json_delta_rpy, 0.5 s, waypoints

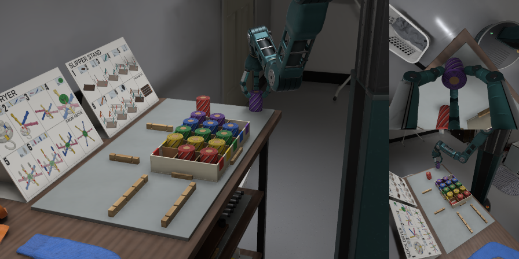R 182 -477 81, 0 0 -100, 6 100 0, 47, tips 0 -31 153, 28 16 153, -29 16 153. Base. Camera 341 1418 729, 4 -92 -39, -100 -3 -2

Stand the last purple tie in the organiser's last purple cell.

{"arm": {"position": {"x": 1.8, "y": 6.7, "z": 26.4}, "rotation": {"roll": -0.6, "pitch": 0.2, "yaw": 0.3}, "grip": 0.19, "thumb": {"thumb_x": 0.0, "thumb_y": 12.3, "thumb_z": -4.1}, "index": {"index_x": -15.2, "index_y": -9.1, "index_z": -6.0}, "middle": {"middle_x": 13.9, "middle_y": -8.5, "middle_z": -5.7}}, "base": {"forward": -0.3, "left": 0.0, "turn_left": 0.0}}
